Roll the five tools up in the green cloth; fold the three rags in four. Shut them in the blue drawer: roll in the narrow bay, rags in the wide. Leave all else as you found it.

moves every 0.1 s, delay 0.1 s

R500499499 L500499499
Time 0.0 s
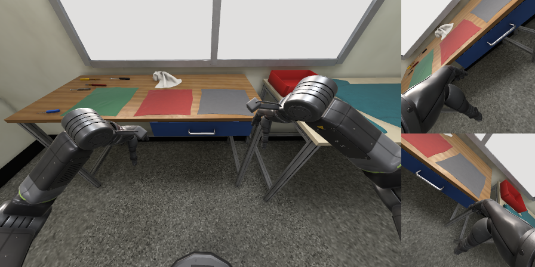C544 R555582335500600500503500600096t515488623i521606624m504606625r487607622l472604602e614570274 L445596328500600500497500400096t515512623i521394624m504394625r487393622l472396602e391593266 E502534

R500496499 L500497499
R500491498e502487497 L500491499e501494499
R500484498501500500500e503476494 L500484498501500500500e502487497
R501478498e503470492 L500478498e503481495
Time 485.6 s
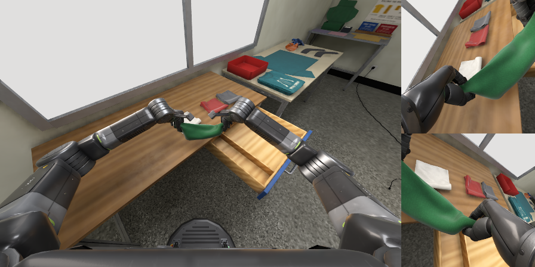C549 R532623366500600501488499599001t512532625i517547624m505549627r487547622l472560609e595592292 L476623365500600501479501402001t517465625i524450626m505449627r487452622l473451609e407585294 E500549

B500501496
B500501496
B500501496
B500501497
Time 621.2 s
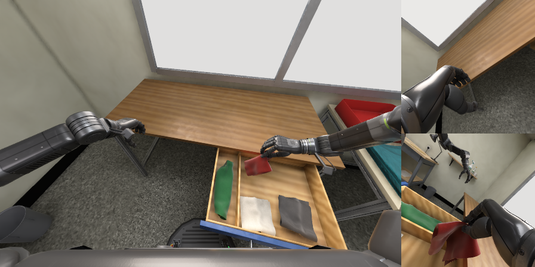C549 R574626326448584513418446519000t515536625i522550625m503549627r488547622l472549609e614530288 L434612339502600508479508403056t515489625i521418625m504417626r487417621l473415609e371568257 E500549

R520483492e518492476
R522482489e521493470
R524482486e523495465
R525483484500501499500e524498461
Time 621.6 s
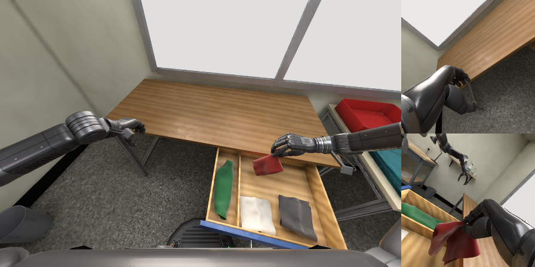C549 R583619323448584513418446519000t515536625i522550625m503549627r488547622l472549609e621527278 L434611339502600508479508403056t515489625i521418625m504417626r487417621l473415609e370568257 E500549

R524486482e524502457
R522489481499500500500e523509456
R519493480e521515456
R515497481e518519458
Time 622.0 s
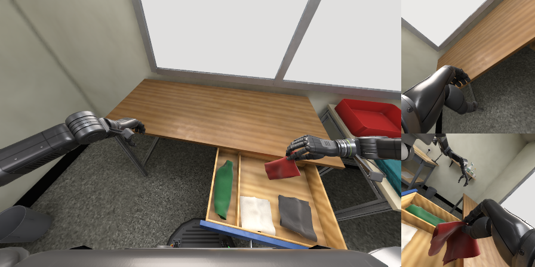C549 R594613314448585513418447520000t515536625i522550625m503549627r488547622l472549609e634530256 L434611339502600508479508403056t515489625i521418625m504417626r487417621l473415609e370568257 E500549

R510501484e514522462
R506505487e511526467
R501512489499500499500e508528474
R493519493499499499500e507538479
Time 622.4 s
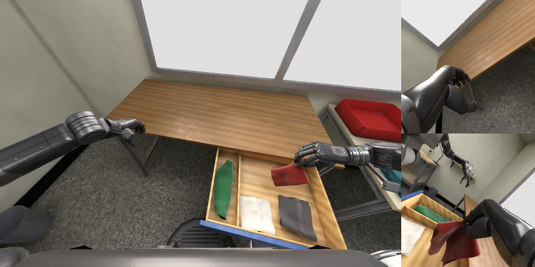C549 R597615309448585513418447520000t515536625i522550625m503549627r488547622l472549609e638538244 L434612339502600508479508403056t515489625i521418625m504417626r487417621l473415609e370568257 E500549

R489519499e504547480
R488514504e500550481
R487510509e496551486
R484510512500499499500e493548494
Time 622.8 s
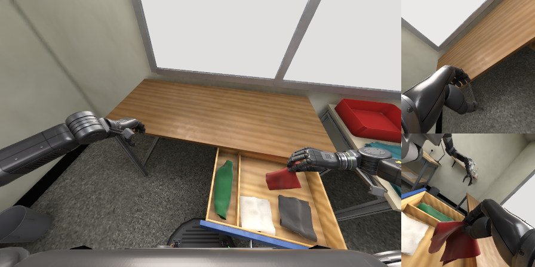C549 R592623309449585512417447519000t515536625i522550625m503549627r488547622l472549609e640557235 L434611339502600508479508403056t515489625i521418625m504417626r487417621l473415609e370568257 E500549

R481511515e490545502
R478509518e488541507
R477506520e487537510
R478504520e487532513
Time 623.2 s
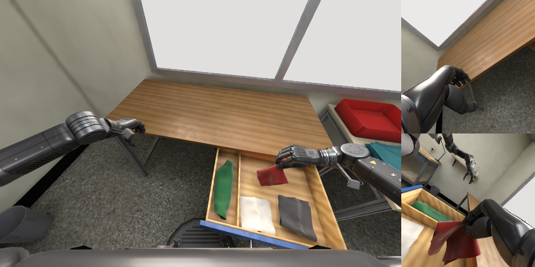C549 R583627316449586511417448519000t515536625i522550625m503549627r488547622l472549609e634580236 L434612339502600508479508403056t515489625i521418625m504417626r487417621l473415609e370568257 E500549

R479502519e487527514
R481501517e488522513
R485499514e490516511
R489498511e492512509
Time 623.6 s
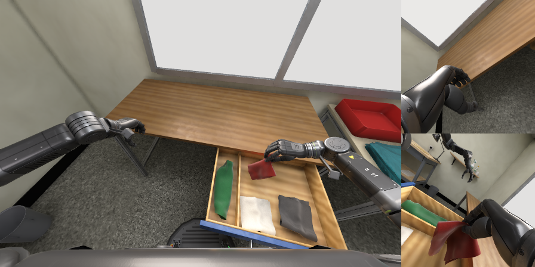C549 R576628323449586511417448519000t515536625i522550626m503549627r488547622l472549609e630588241 L434611339502600508479508403056t515489625i521418625m504417626r487417621l473415609e370568257 E500549

R493499507e495507506
R496499503e498503502
Re499501500
hold
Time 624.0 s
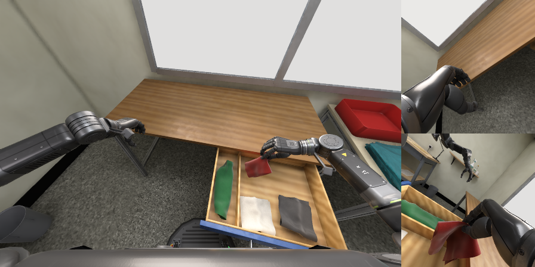C549 R573628326449586511416448519000t515536625i522550625m503549627r488547622l472549609e628592244 L434611339502600508479508403056t515489625i521418625m504417626r487417621l473415609e370568257 E500549

hold
hold
hold
hold
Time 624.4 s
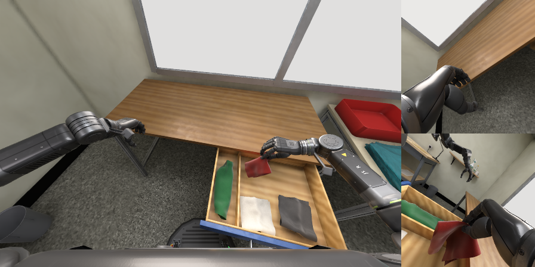C549 R573628326449586511417448519000t515536625i522550626m503549627r488547622l472549609e628592244 L434612339502600508479508403056t515489625i521418625m504417626r487417621l473415609e370568257 E500549

R499499499
hold
hold
hold
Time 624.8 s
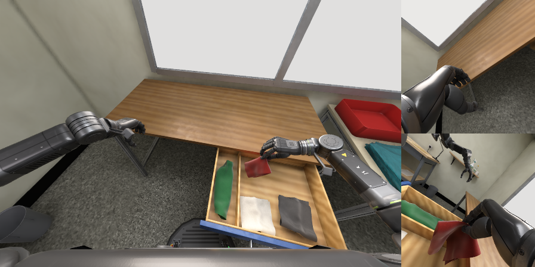C549 R573628325449586511417448519000t515536625i522550626m503549627r488547622l472549609e628592244 L434612339502600508479508403056t515489625i521418625m504417626r487417621l473415609e370568257 E500549

hold
hold
hold
hold
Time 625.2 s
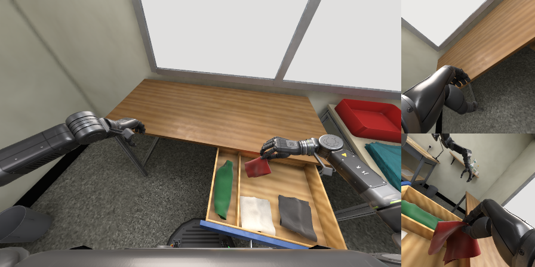C549 R573628325449586511417448519000t515536625i522550625m503549627r488547622l472549609e628592244 L434612339502600508479508403056t515489625i521418625m504417626r487417621l473415609e370568257 E500549

hold
hold
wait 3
R500502500
R500504501
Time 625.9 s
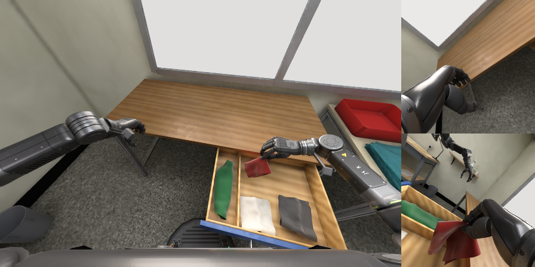C549 R573628325449586511417448519000t515536625i522550626m503549627r488547622l472549609e628592244 L434612339502600508479508403056t515489625i521418625m504417626r487417621l473415609e370568257 E500549

R499507502
R499509502
R501512502
R503514502500500501500
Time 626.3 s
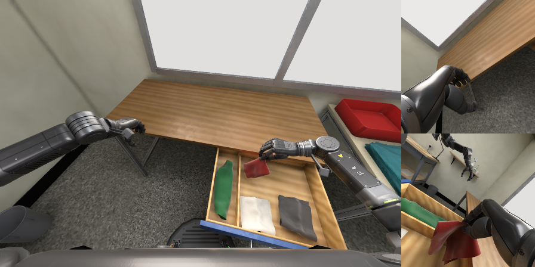C549 R573632326449585511417448519000t515536625i522550626m503549627r488547622l472549609e627594244 L434612339502600508479508403056t515489625i521418625m504417626r487417621l473415609e370568257 E500549

R506513499500500500500
R510510496500500498500
R513507495500500497500
R514506494
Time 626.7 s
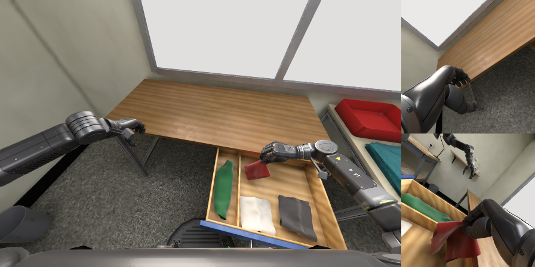C549 R576637325450586511416449519000t515536625i522550626m503549627r488547622l472549609e625595244 L434612339502600508479508403056t515489625i521418625m504417626r487417621l473415609e370568257 E500549

R515506494499500498500
R514506494499500497500
R513507494
R512508495500500497500
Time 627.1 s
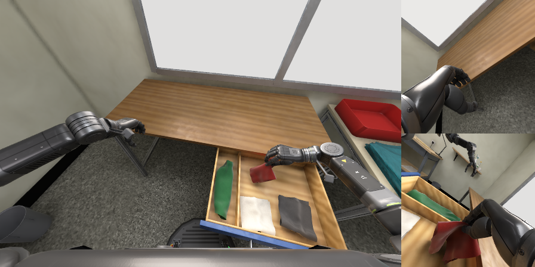C549 R582640323453588511414452519000t515536625i522550625m503549627r488547622l472549609e627594243 L434612339502600508479508403056t515489625i521418625m504417626r487417621l473415609e370568257 E500549

R512509495499500497500
R512509495499500497500
R511510495499500497500
R511510495499500497500
